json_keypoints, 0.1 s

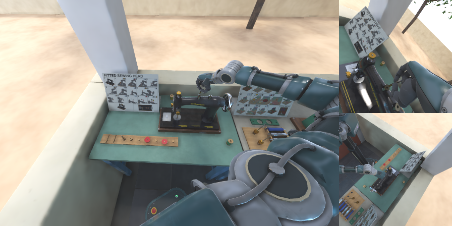R 494 -435 320, 8 0 -100, 100 0 8, 0, tips 18 36 106, 20 53 108, 6 45 63, -10 42 56, -22 42 51. Base. Head -27 53. Camera 118 -41 791, 53 -27 -80, -46 -89 0
{"arm": {"points": [484.4, -435.1, 439.7, 484.2, -435.2, 319.3, 504.1, -435.1, 320.9], "thumb": [17.7, 36.5, 106.1], "index": [19.7, 52.7, 108.2], "middle": [6.2, 45.3, 62.8], "ring": [-10.1, 42.0, 56.0], "little": [-21.9, 41.9, 50.7]}, "base": [0.0, 0.0, 0.000], "head": [-0.475, 0.926]}

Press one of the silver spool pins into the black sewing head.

{"arm": {"points": [484.2, -435.7, 436.8, 484.0, -436.0, 316.3, 504.0, -436.0, 318.0], "thumb": [18.5, 41.6, 103.8], "index": [20.2, 47.7, 105.2], "middle": [6.3, 44.6, 62.5], "ring": [-10.5, 41.5, 56.7], "little": [-21.6, 41.9, 50.6]}, "base": [0.0, -0.1, 0.000]}
